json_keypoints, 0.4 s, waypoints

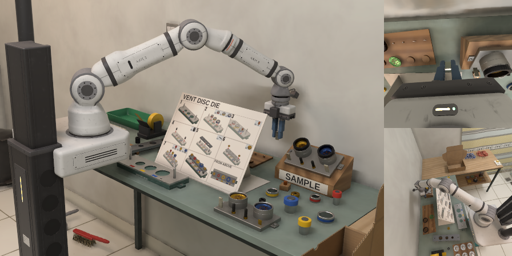R 643 -382 139, -1 1 -100, 8 -100 -1, 14. Base. Camera -839 -1476 740, 65 69 -30, 73 -68 2
{"arm": {"points": [643.9, -383.3, 258.9, 641.8, -365.0, 139.1, 644.5, -398.9, 138.7]}, "base": [0.0, 0.0, 0.000]}

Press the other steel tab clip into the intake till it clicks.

{"arm": {"points": [565.6, -491.8, 323.9, 564.4, -481.4, 203.9, 565.7, -501.3, 203.9]}, "base": [0.1, 0.0, 0.000]}
